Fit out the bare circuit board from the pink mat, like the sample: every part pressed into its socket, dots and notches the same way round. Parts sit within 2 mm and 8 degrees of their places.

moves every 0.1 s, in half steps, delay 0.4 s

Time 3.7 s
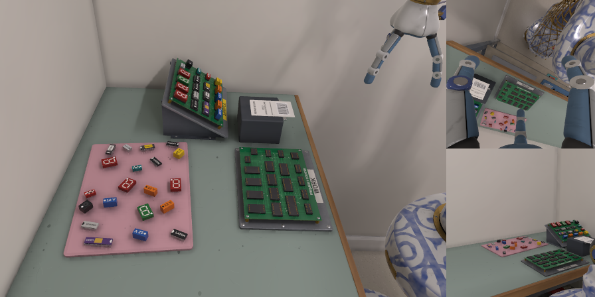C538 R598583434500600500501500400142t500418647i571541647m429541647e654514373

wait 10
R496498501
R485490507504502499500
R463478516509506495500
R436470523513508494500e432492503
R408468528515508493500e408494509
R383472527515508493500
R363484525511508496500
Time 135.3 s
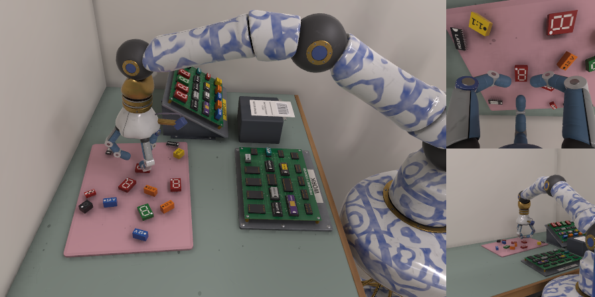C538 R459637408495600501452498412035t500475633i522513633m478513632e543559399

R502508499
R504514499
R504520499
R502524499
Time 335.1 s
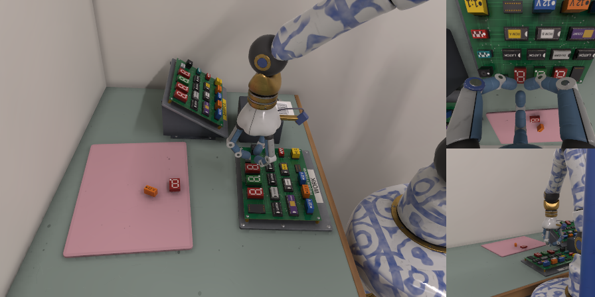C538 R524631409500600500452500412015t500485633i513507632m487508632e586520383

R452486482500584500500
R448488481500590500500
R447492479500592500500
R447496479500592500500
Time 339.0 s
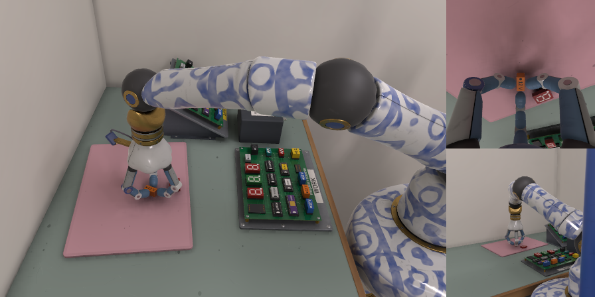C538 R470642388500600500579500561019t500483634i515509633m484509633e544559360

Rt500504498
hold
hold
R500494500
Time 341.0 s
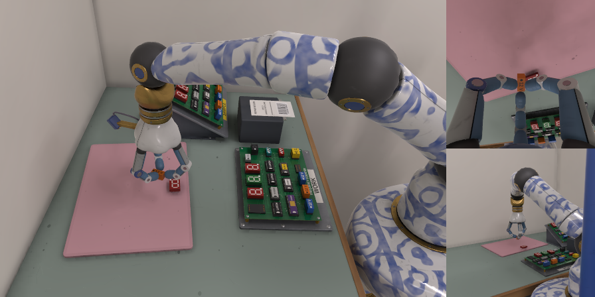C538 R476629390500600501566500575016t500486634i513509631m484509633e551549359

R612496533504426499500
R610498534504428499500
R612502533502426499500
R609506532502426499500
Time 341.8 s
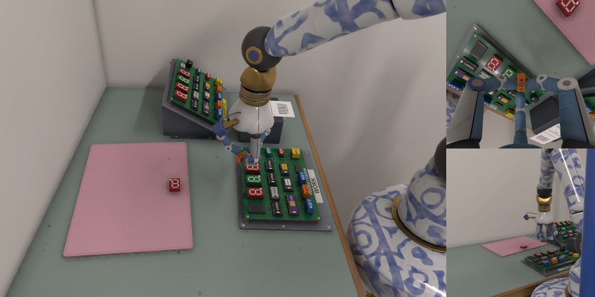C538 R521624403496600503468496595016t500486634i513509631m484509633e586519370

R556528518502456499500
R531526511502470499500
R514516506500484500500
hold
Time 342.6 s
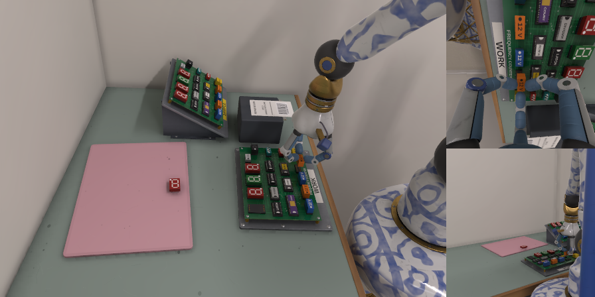C538 R552632413493600501411493546016t500486634i513509631m484509633e607514380

R500508506
R501510502
R500512500
R500514500
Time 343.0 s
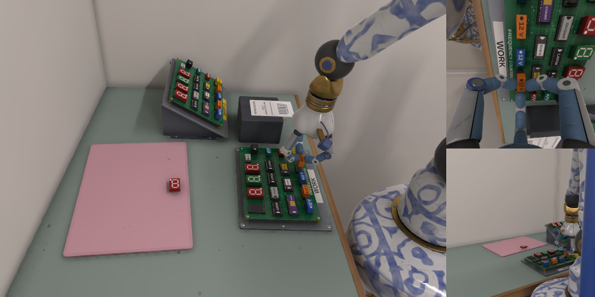C538 R552633413493600501411493546016t500486634i513509631m484509633e607514380

R500512500
R500508500
R500506500
R500506500
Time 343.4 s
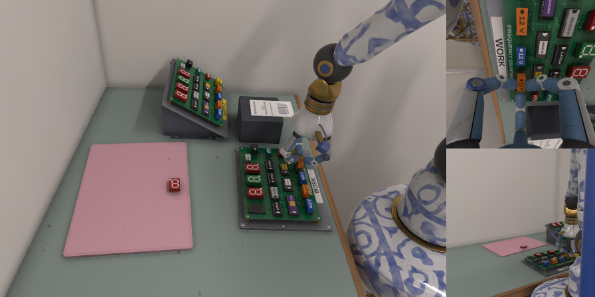C538 R552635414493600503412493546016t500486634i513509631m484509633e604514380

hold
hold
R500500500
hold
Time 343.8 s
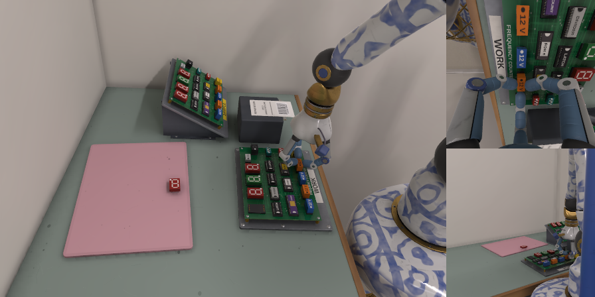C538 R552637414493600503412493546016t500486634i513509631m484509633e601515379

Rt500503499i498497499
Rt500501500i499499500
Rt500499500i501500500
Rt500498500i501501500m499501500
Rt500497500i502501500m498501500
R500496500t500497500i502501500m498501500
R500492500t500496499m499500500
R500486500t500498499i501499501m501500500
R498484501i501499501
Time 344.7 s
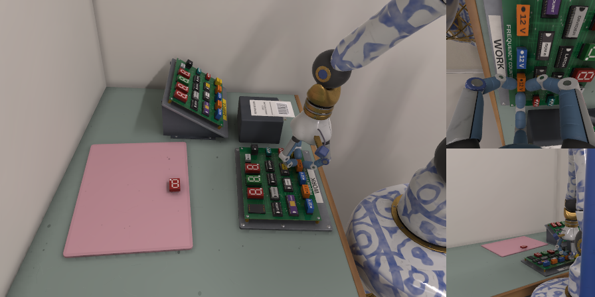C538 R552637414493600503412493546018t500485634i514510631m484509633e601515379

hold
R500498500
hold
hold
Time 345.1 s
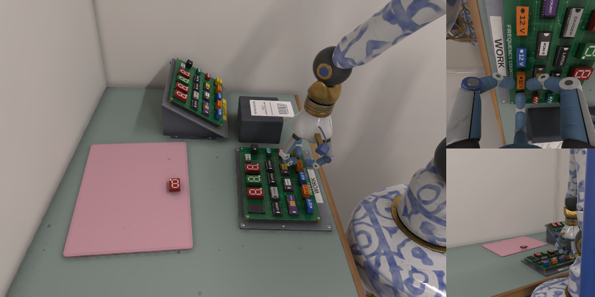C538 R552635414493600503412493546022t500481633i515510632m483510633e603514380

R499500496498500492500t500506499i496498500m504497500
R498500492496500487500
R496500493496500489500t500505500i496497500m504497500
R499500498t500504500i496497500m505498500
Rt500504500i496497500m505498500
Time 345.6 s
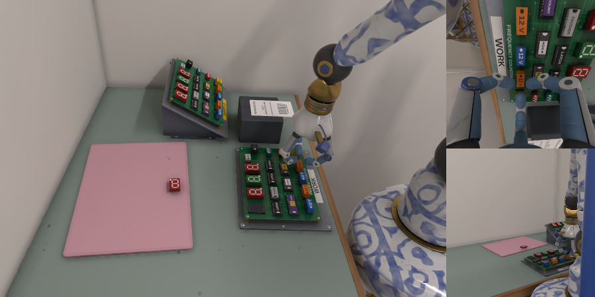C538 R552635414493600503412493546022t500481633i516509632m484510633e604514380

Rt500501499i498499498m503499498
Rt500503498i495497497m505497497
Rt500501500i499500500m501499500
R500504500t500503499i497498499m503498498
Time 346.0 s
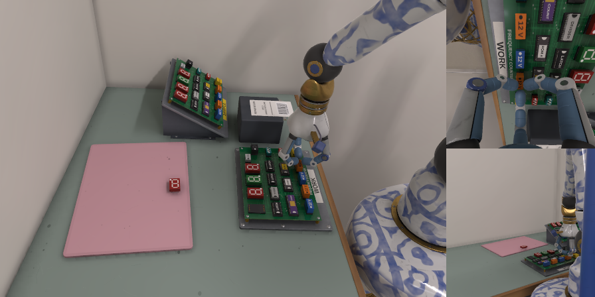C538 R552635413500600500411500546010t500488633i511507633m488507633e600515379

R500510500t500504498i494497496m506496496
R500518500t500499501i501500501m499500501
R500522500i501501502
R500524500
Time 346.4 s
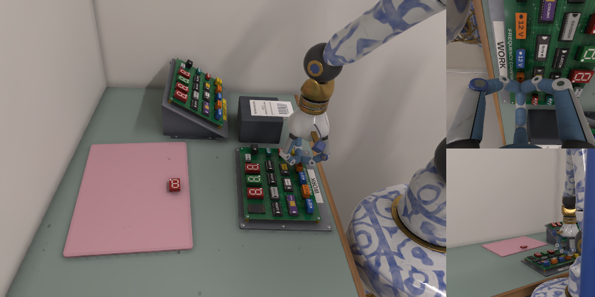C538 R552635413500600500411500546002t500491631i508504631m493504631e600515379

R500530500t500500501i499501501m501500501
R500528500t500502500i496499499m504498499
R500528500t500505499i493497497m507497497
Ri493497498
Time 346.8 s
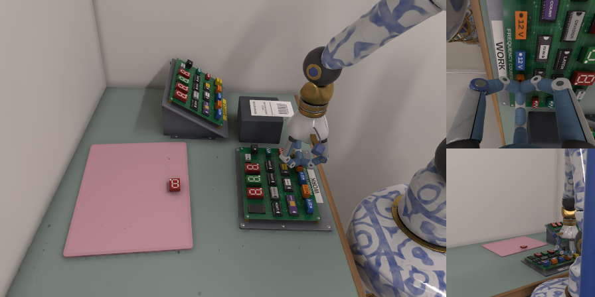C538 R552637413500600500411500546000t500492630i507503630m493504630e597515378

Rt500504501
R500522500m505497499
R500506500t500501502i497499501m502499501
R500490500t500497504i502502504m497502504
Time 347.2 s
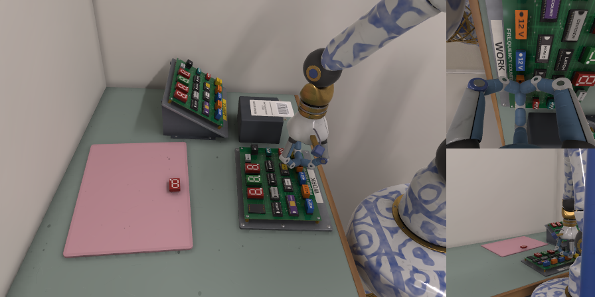C538 R552638413500600500411500546000t500492628i507503628m494503627e596516378

R500478500t500493504i506505504m493504504
R500470500i506505502m493504503
R500468500t500496501i505503501
R500468500
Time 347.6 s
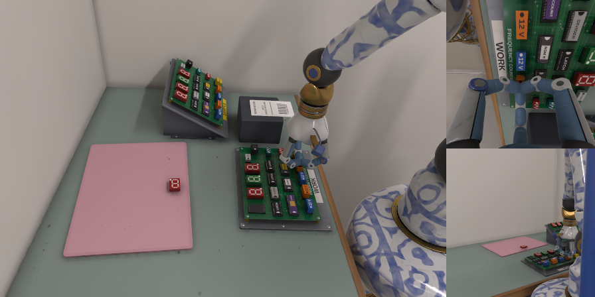C538 R552637413500600500411500546000t500492629i507503629m494503629e597516378

R500478500
hold
hold
hold
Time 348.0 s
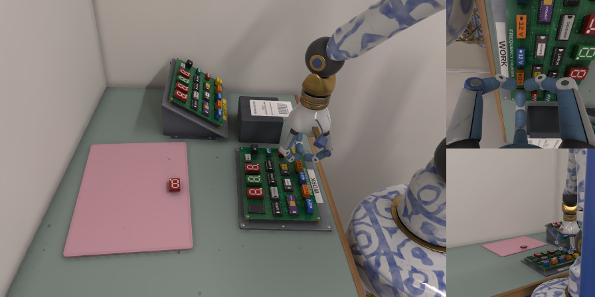C538 R552631413500600500411500546014t500485633i513508632m487507633e603514379

R484486497t500497500i502501500m498501500
R466474492500498500500t500491500i507504500m493504500
R441474486500496500500i507504500m493504500
R418480480500496500500
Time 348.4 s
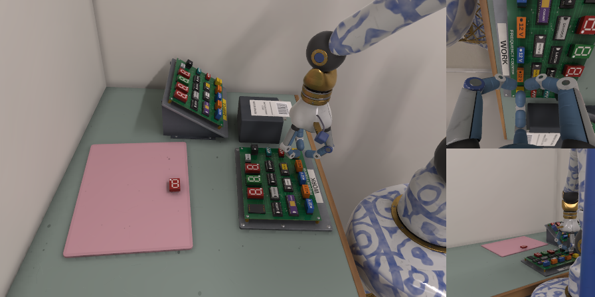C538 R552629413500600500411500546015t500485632i514508632m487508633e606514380

R398486476500496500500m497502500e420520467
R388490473500496500500
R386496472501496502500
R386504474501496502500
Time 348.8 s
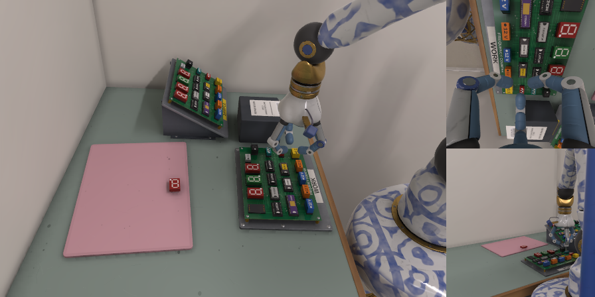C538 R543624411500600500411500545029t500477633i519511632m481511633e603514379

R388508473499496503500
R388514473499496503500
R389522475499496503500
R391530476501496502500
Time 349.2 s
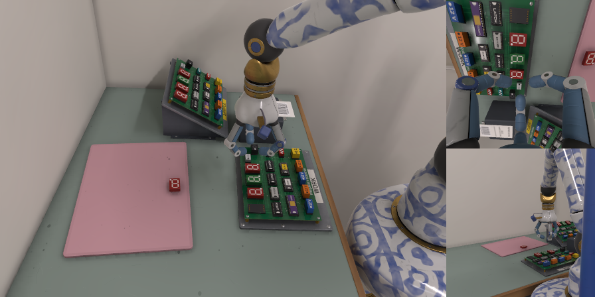C538 R519623405501600501409500542033t500476632i521512632m479512633e585520372

R407538480501496502500
R427544484499496503500
R453542490
R476536497501498504500
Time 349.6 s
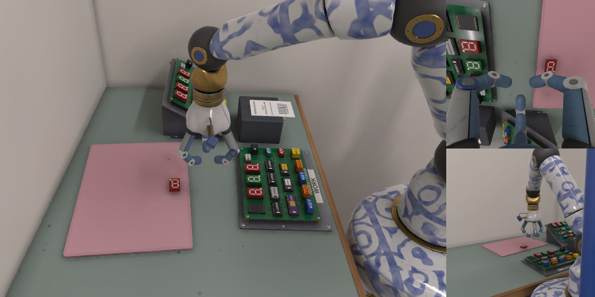C538 R495627399501600500408501539033t500476632i521512632m479512633e566531369

R492522501
hold
hold
hold
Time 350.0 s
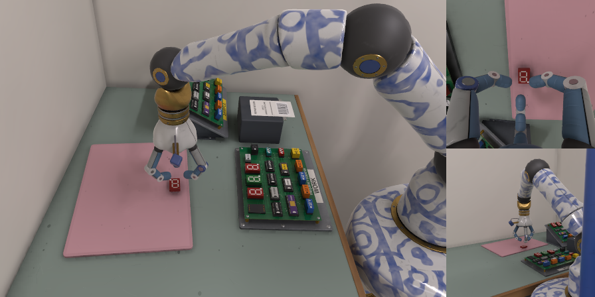C538 R482636395501600500407501537033t500476632i521512632m479512633e554543369

R497502503
R494504508500502500500
R496506506
R499508503
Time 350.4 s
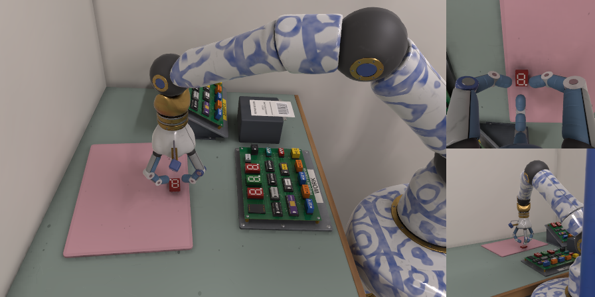C538 R481638395500600500407500536033t500476632i521512632m479512633e553544369

R500514500
R501520502
R500520500
R500514500
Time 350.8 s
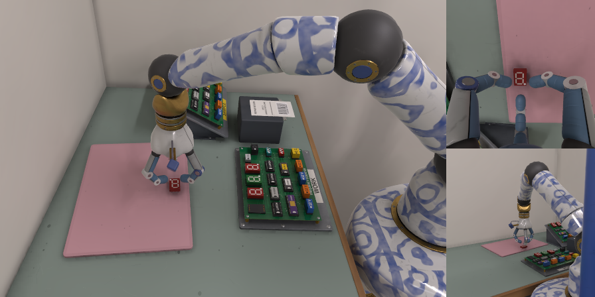C538 R480639396500600500407500537033t500476632i521512632m479512633e552545369

R502508499
hold
R500500500
hold
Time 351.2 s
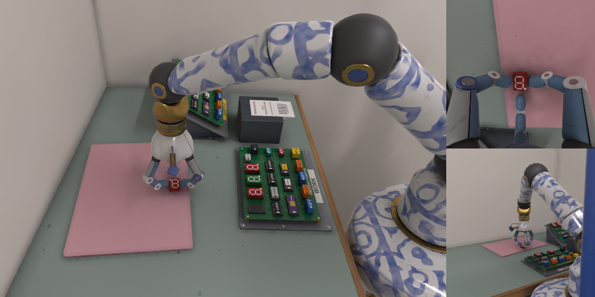C538 R480642396500600500407500537033t500476632i521512632m479512633e551547370

Rt500502501i499499501
Rt500501502
Rt500502501i497498498
Rt500504499i497498498
Rt500504499i497499499
Rt500504498i497499498
Rt500504498
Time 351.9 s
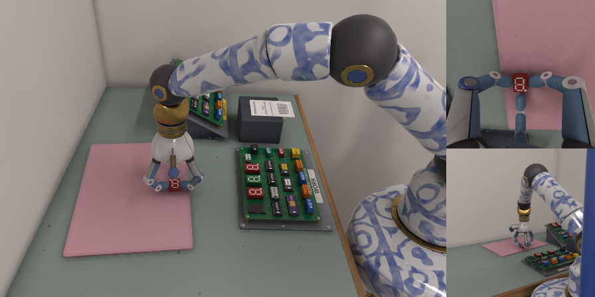C538 R480643396500600500407500537031t500477634i520511633m479512633e550547370

Rt500504498
hold
hold
R500494500
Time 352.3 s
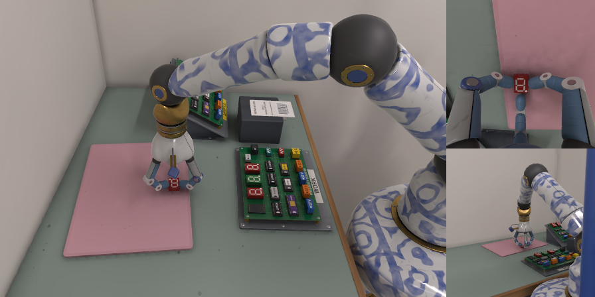C538 R480643396500600500407500537029t500479633i518512632m479512633e550547370

R500486500
R500468500
R500456500e509488495
R500466500
hold
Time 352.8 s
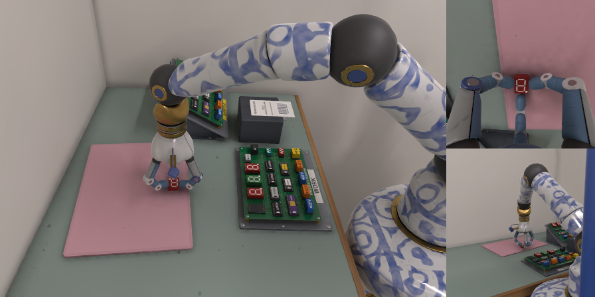C538 R480643396500600500407500537029t500480633i518513632m479512633e550547370

hold
hold
R506482498500516500500
R515466495500534500500
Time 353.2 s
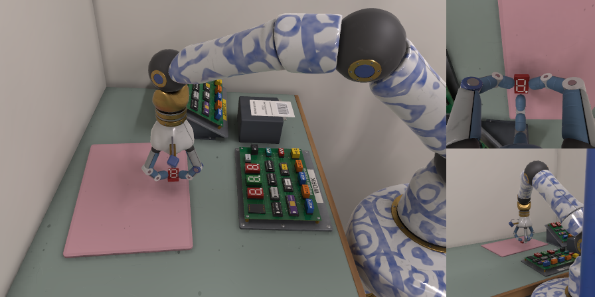C538 R480636396500600500407500537029t500480633i518513632m479512633e552545369

R537458486500550500500
R558458479500564500500
R575464472500574500500
R586476468500580500500
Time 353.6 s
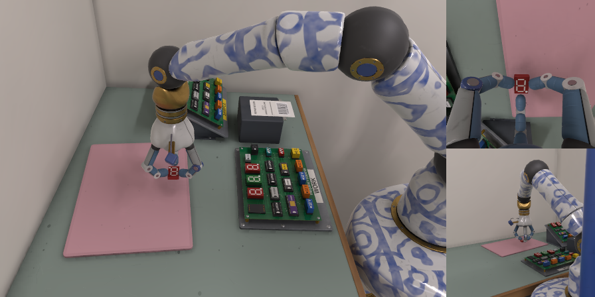C538 R481633396500600500410500544029t500480633i518513632m479512633e553544368

R592488466502582499500e572456458
R594498465501584497500
R593508464501584497500
R590516467501580497500
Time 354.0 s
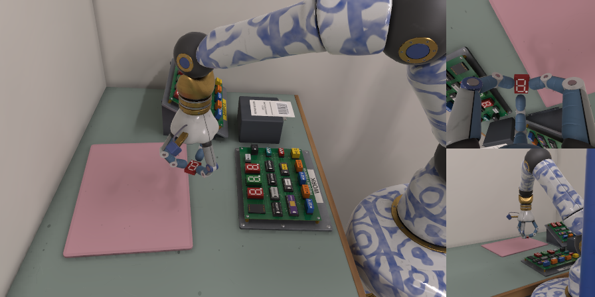C538 R494625391499600500441499581029t500480633i518513632m479512633e563534363

R579526470501574497500
R562534476501564497500
R539536485501548497500
R521530493501534497500e493512473
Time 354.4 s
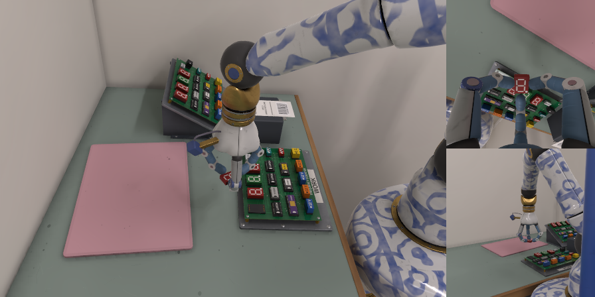C538 R514625384499600502499498600029t500480633i518513632m479512633e579525355

R508518498501518497500
R501506497500506500500
R500500500
hold
